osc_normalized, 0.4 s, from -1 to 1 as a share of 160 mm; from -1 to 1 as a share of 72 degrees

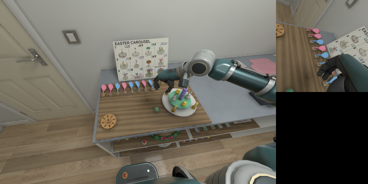R 448 -193 207, -1 -1 -100, 69 72 -1, 36, tips 15 21 124, 24 72 125, 7 72 125, -10 41 66, -21 39 60. Base. Camera 127 -17 618, 61 -9 -78, -15 -99 0

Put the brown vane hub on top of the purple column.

[-0.103, 0.626, -0.240, 0.002, -0.005, 0.030, 0.25, 0.000, 0.000, 0.000, 0.000, 0.000, 0.000, 0.000, 0.000, 0.000, 0.000, 0.000, 0.000, 0.000, 0.000, 0.000, 0.000, 0.000, 0.000]
